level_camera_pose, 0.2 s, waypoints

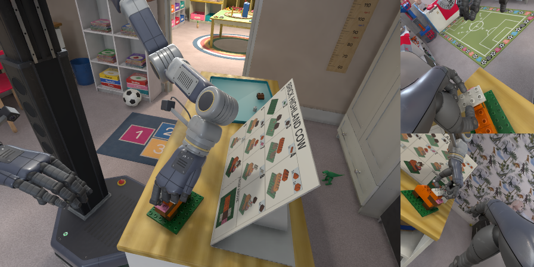R -250 385 283, 42 90 -14, 89 -44 -14, 96, tips 15 -12 123, 21 106 124, 4 106 125, -13 107 122, -28 104 102. L -51 442 341, -13 98 13, 52 -4 85, 16, tips 17 -25 107, 17 -67 108, 6 -45 63, -10 -43 56, -22 -42 51. Base. Camera 1311, 3 61 80, 100 -6 0
R438596321542590486589456486096t500500500i500500500m500500500r500500500l500500500 L487611335487598513552496585016t500500500i500500500m500500500r500500500l500500500 B500500500

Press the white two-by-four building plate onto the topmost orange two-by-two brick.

R438596321542590486589457486096 L488611336487598513552496585001t500492496i502510496
